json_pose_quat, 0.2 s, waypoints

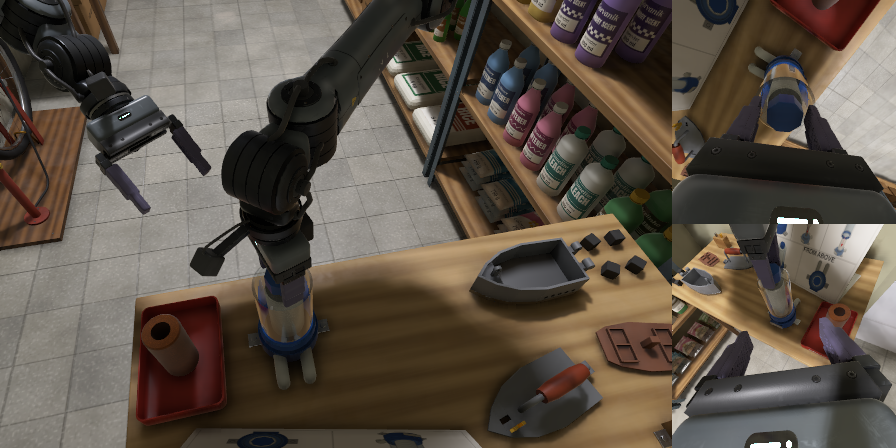R 220 -204 259, 66 47 -58, 58 -81 0, 94. L 373 -74 203, 0 0 -100, -95 -32 0, 61. Base. Camera 670 -84 710, -58 17 -79, 23 97 4
{"right": {"position": [0.220, -0.204, 0.259], "rotation": [0.139, -0.848, -0.271, -0.435], "gripper": 0.094}, "left": {"position": [0.373, -0.074, 0.203], "rotation": [0.001, -0.812, 0.584, 0.002], "gripper": 0.061}, "base": [0.000, 0.000, 0.000]}

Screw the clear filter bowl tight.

{"right": {"position": [0.220, -0.205, 0.259]}, "left": {"position": [0.372, -0.075, 0.203], "rotation": [-0.001, -0.812, 0.584, 0.001], "gripper": 0.021}}
